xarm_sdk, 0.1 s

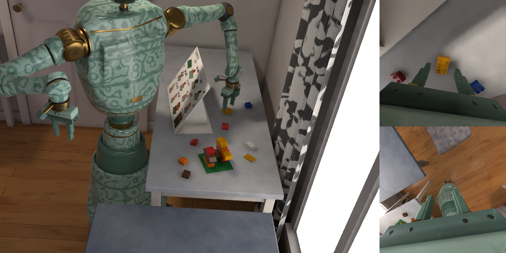R 303 -399 310, 0 0 -100, -81 -59 0, 45. L 197 535 45, 0 0 -100, -23 97 0, 58. Base. Camera 1481 -813 1265, -61 52 -60, 60 79 7
right.set_servo_cartesian([302.9, -399.1, 310.1, 179.9, 0.1, -53.8])
right.set_gripper_position(351)
left.set_servo_cartesian([197.4, 534.6, 44.9, 179.9, -0.2, -166.8])
left.set_gripper_position(444)
base.move(0.0, 0.0, 0.0)

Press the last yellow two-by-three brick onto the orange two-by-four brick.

right.set_servo_cartesian([302.8, -399.3, 310.1, 179.9, 0.1, -53.8])
left.set_servo_cartesian([197.6, 534.6, 45.6, 179.9, -0.2, -166.9])
